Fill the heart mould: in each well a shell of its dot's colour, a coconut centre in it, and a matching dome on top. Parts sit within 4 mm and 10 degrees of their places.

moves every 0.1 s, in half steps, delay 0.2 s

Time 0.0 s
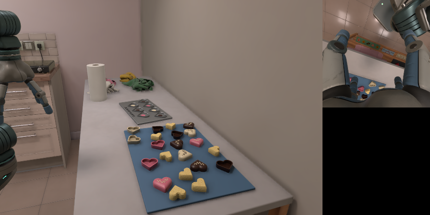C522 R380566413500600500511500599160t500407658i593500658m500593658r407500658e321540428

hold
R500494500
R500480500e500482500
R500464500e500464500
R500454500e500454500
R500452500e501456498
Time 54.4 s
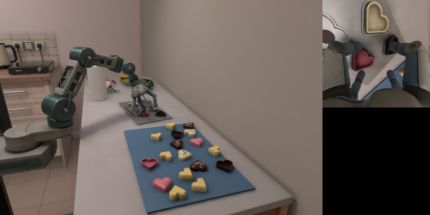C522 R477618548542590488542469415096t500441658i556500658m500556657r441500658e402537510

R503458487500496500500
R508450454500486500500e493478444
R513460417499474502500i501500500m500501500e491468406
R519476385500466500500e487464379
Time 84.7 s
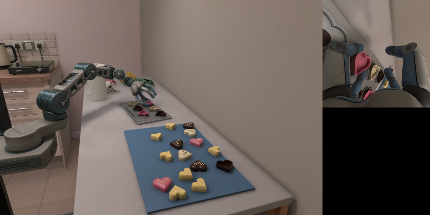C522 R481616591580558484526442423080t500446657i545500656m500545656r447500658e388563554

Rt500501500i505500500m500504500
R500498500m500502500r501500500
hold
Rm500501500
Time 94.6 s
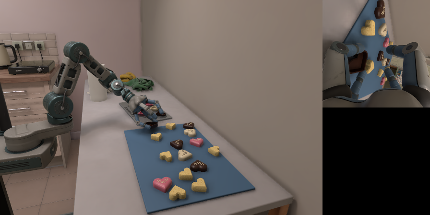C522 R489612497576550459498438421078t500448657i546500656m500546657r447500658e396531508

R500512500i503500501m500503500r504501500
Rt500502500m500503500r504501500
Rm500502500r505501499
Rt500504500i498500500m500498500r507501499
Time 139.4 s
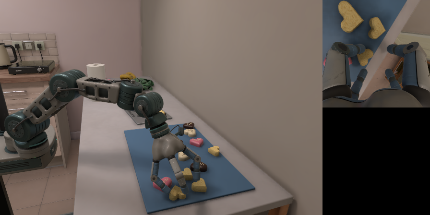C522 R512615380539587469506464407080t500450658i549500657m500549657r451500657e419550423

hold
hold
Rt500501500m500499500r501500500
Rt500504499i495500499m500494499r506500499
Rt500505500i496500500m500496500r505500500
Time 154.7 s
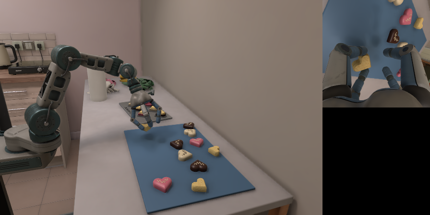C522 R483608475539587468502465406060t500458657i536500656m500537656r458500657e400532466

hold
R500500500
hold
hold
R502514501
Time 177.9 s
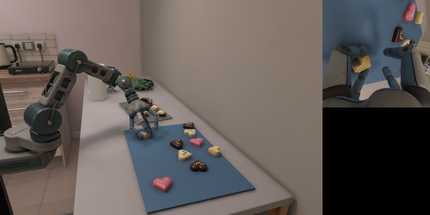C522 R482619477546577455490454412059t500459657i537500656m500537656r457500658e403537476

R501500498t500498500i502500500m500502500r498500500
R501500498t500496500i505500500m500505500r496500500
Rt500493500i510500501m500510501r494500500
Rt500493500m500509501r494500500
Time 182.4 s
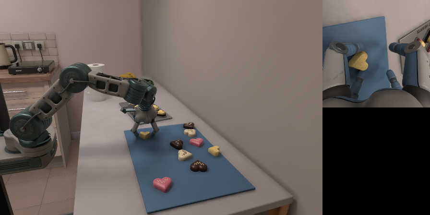C522 R476619488494587549565466568090t500445658i555500658m500555657r445500658e419546439

Rt500505499i493500499m500493499r507500499
Rt500505500i495500500m500495500r505500500
Rt500505500i495500500m500495500r505500500
Rt500501500i498500500m500498500r502500500
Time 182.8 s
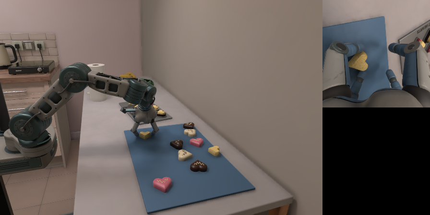C522 R476619488495587549565466568085t500448657i552500657m500552657r448500657e419546439

Rt500503499i494500499m500495499r506500499
Rr506500499
Rt500505499i494500499m500495499r507500499
Rt500505500m500496500r507500499
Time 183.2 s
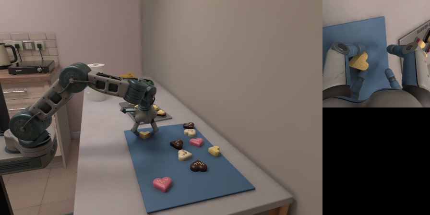C522 R476619488495587549565466567078t500451657i547500657m500547657r451500657e419546439

hold
hold
hold
R500478500t500502499i502500500m500502500r504500499
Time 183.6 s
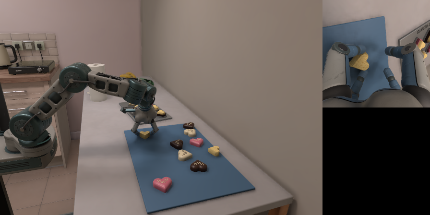C522 R476619488495587549565466567071t500452657i542500656m500542656r452500657e419546439

R500456506500502497500t500502500i503500501m500503501r503500500
R501440530500510497500t500501500
R498436558500520500500t500503499i499500500m500500501r505500499
R497448590500530500500t500504499m500498499r507500499
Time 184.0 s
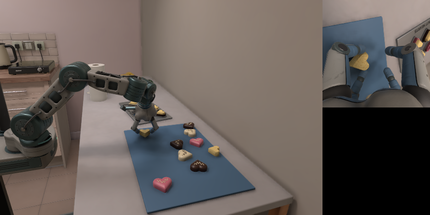C522 R476615489496587549566465567072t500452657i543500656m500543657r452500657e418544439

R498466611500538500500t500505499i496500499m500496499r508500499e459472549
R499482619500542500500e460478553
R500492621500544500500e464480558
R499500622500546500500t500504500i501500500m500501500r506500499e468484565
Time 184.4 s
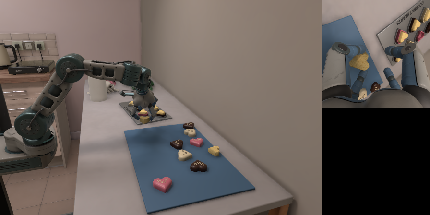C522 R476605502504587549575465556072t500452657i542500657m500543657r452500657e412538448

R497500624500546497500t500503500m500502500r504500499e473490572
R496500622500546497500i503500501m500503501
R496500622500546497500t500502500i503500501m500503501r503500500
R497500624498546499500i503500501
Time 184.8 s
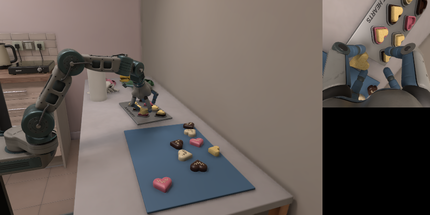C522 R477604531520587545590466526070t500452657i541500656m500541656r453500657e406535461

R496500625498546499500r503500500
R496502622500546497500m500501500
R496502620500546497500m500501500
R495502611500542497500
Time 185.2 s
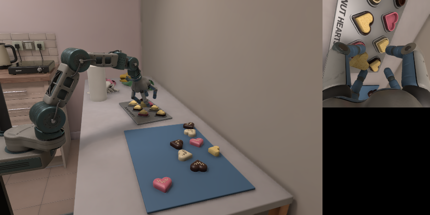C522 R476604556533587536594466496073t500452658i544500657m500544657r452500658e405536481

R495502598498536499500
R496502576498528499500r504500499
R497502553500520497500m500499500
R498502527500512497500i499500500
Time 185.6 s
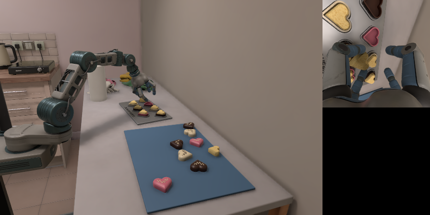C522 R476604578543587524589466469074t500452658i544500657m500545657r452500658e405542506

Rt500503499r505500499
hold
hold
Rr504500499
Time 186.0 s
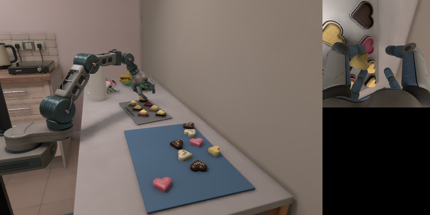C522 R475604585545587520585465460073t500452658i544500657m500544657r452500658e404546516

R506500505t500503500
R515500516r505500499
R525506526i499500499m500499499
R531514531498498499500
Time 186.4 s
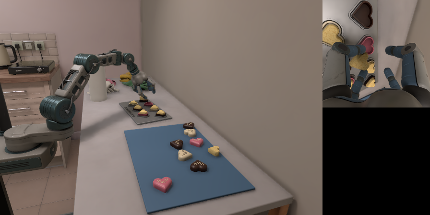C522 R476604586546587520585465460073t500452657i543500657m500544657r452500657e404546516

R531524529i501500500m500501500r504501500
R525534524t500502500
R515538516m500501500
R509534508r505501499
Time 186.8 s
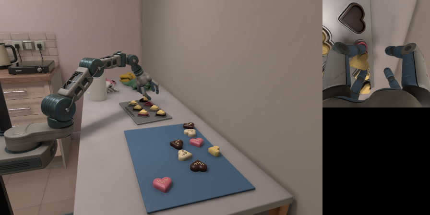C522 R482608592546587520585464461072t500452657i543500657m500543657r452500658e407552524

R503526503r504501499e507516495
R500518500
R501512498
R500506500t500503499i499500500r505501499
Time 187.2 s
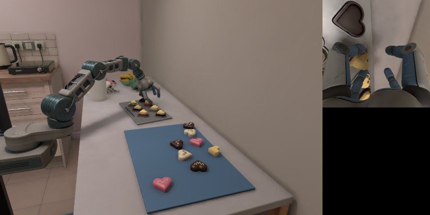C522 R484614594546587520585464461073t500452658i544500657m500544657r452500658e409556526

R499502502502498501500m500499500r505501499
Rt500504499r505501499
R500498497500500500500i499500500m500498500
Ri498500500r506501499
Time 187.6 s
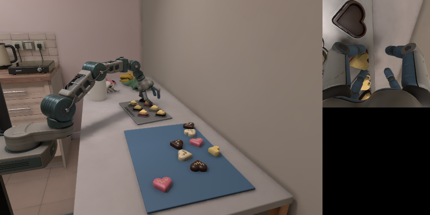C522 R484616594545587521585464461073t500452657i543500657m500544657r452500658e409557526

Rr506501499
R500500500t500503500i499500500r504500499
R502500501t500501500i501500500r501500500
Rt500499500i502500500m500502500r499500500
R503498500t500497500i505500500m500504500r497500500
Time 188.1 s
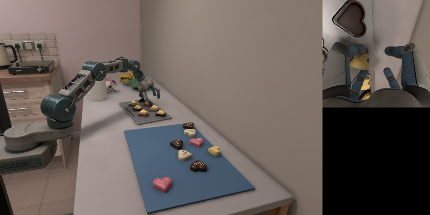C522 R484616593546587520585464461071t500452657i542500657m500542657r452500658e409557525

Rt500495500i506500500m500506500r495500500
R500498500t500493500i510500501m500509501r494500500
Rt500496500m500508501r496500500
Rt500499500i506500500
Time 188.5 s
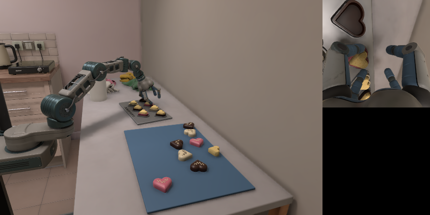C522 R484615594546587520585464461080t500448657i547500657m500546657r448500658e410557526

Rm500503500
hold
Rm500501500
R501496498
R504478495
R506460487500502500500
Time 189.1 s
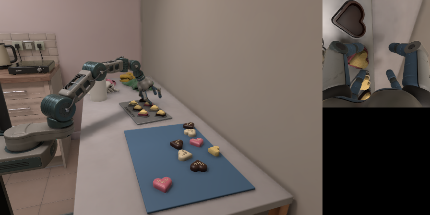C522 R484615594546587520585464461089t500445657i554500657m500553657r446500658e409557526

R519456459501506498500
R537464429504508495500i499500500m500499500r501500500
R553478401504512493500t500504499i494500499m500494499r506500499
R556490388502512494500t500501500i499500500m500499500r501500500
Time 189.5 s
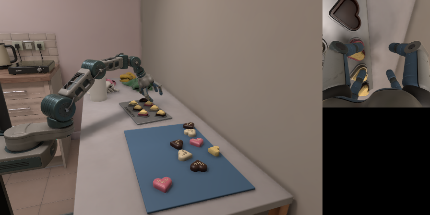C522 R487608588547586520584464459089t500445657i554500657m500554657r446500658e409554524

R556496388502514494500t500504500i495500500m500495500r505500500
R559498384504514493500t500500501i501500500m500502500r499500500
R559498384502514491500i501500500
R557498383501514493500t500499500e514492431
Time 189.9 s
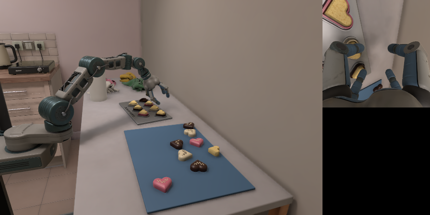C522 R499606565553583517577461450082t500449657i550500657m500550657r449500657e413548508

R557498386501514493500
R560500383501514493500
R559498384502514491500
R559498384502514491500
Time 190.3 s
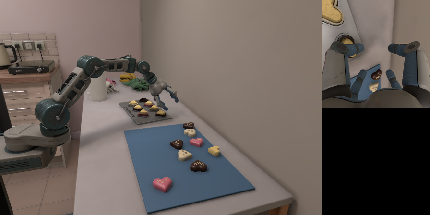C522 R511605541559580512570457443086t500448658i552500657m500552657r448500657e415545493

R559498384501514493500
R559500384501514493500
R557500386501514493500
R557498386501514490500
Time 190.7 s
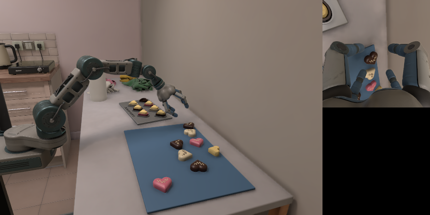C522 R523605517565576507561454436086t500448657i552500657m500552657r448500657e418544481

R559498384501514490500e523516451
R559498384499514492500e524522453
R559498384499512492500
R557498386499514492500
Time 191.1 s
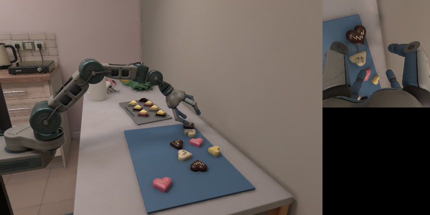C522 R536605492569572500551451430086t500448657i552500657m500552657r448500657e423546471

R557498386499514492500
R557500389499514492500
R554506396499512492500
R544514411499510492500
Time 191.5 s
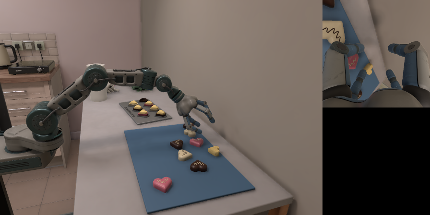C522 R548604468573568493541448425086t500448657i552500657m500552657r448500657e429551463

R530522436500508494500
R518528463
R508520488500502497500
R503508497
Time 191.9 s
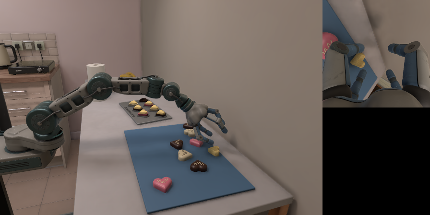C522 R556608451575565487534446423086t500448657i552500657m500552657r448500657e435558457

hold
hold
hold
R505500488498504496500t500497500i503500500m500502500r498500500
R509506477498508490500
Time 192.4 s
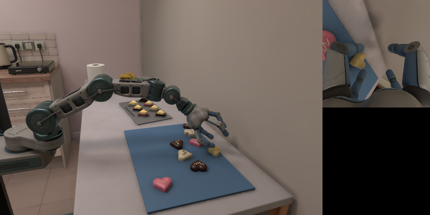C522 R557610450576564487533446423086t500448657i552500657m500552657r448500657e436560456

R512520473496510489500t500498500r498500500
R511530475498510490500
R507534485
R502530494500504497500
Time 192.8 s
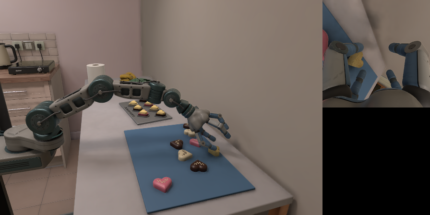C522 R558610447578561483528443422089t500445657i554500657m500554657r446500657e437561456

R498518499
R500506503
hold
Rt500501500i499500500m500499500r501500500
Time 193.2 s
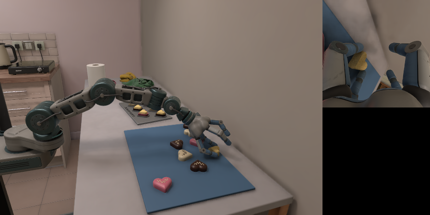C522 R559617444579558480522442422090t500445657i554500657m500554657r446500657e438564456

Rt500504500i493500500m500493500r507500500
Rt500505500i495500500m500495500r505500500
Rt500505500i495500500m500495500r505500500
Rt500501500i500500501m500500501r501500500
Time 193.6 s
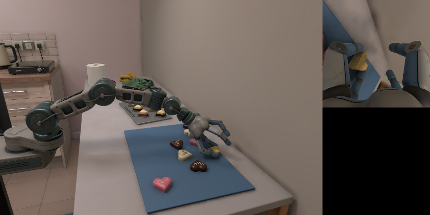C522 R560617444579558480522442422087t500447657i553500657m500553657r447500657e438564456

Rt500503499i495500499m500495499r506500499
Rt500504499i494500499m500494499r507500499
Rt500505499i493500499m500493499r507500499
hold
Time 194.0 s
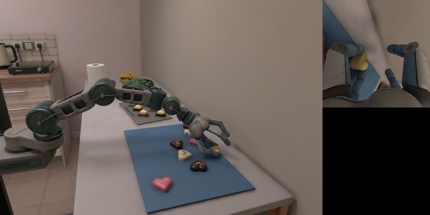C522 R560617444579558480522442422080t500450658i549500657m500549658r451500657e438564456

Rt500505500i497500500m500497500r506500499
hold
hold
Rt500503499i501500500
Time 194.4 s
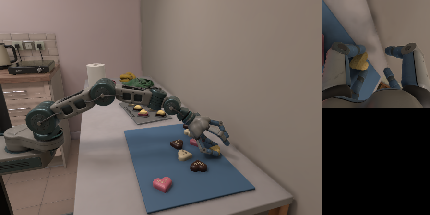C522 R560617444579558480522442422071t500452657i542500656m500542657r453500657e438564456

Rt500502499i502500500m500502500r504500499
Rt500503499i501500500m500501500r506500499
Ri499500500m500499500
R500486500t500504500e493500496
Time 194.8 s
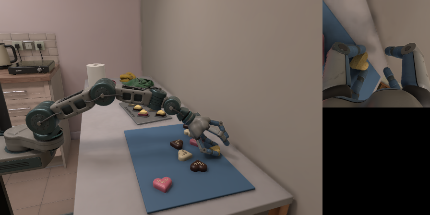C522 R560617444579558480522442422070t500452657i542500656m500541656r453500657e438564456

R499466502
R489446519500498500500
R474438549500492500500
R457446582500488500500
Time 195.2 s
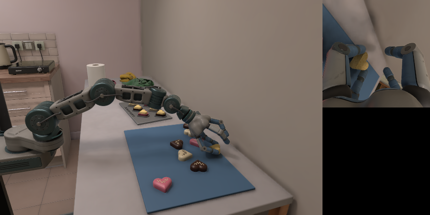C522 R560614444579558480522442422069t500452657i541500656m500541656r453500657e438564456

R444464600500488500500
R440484614500486500500
R439496619500486500500
R437500617499486502500e456474533
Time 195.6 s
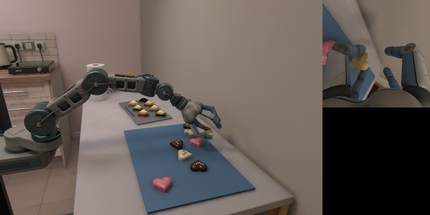C522 R552603459581557485527442423069t500452657i541500656m500541656r453500657e430553460

R437500617499486502500
R437500617502484501500
R438500620502484501500
R438502620500486500500
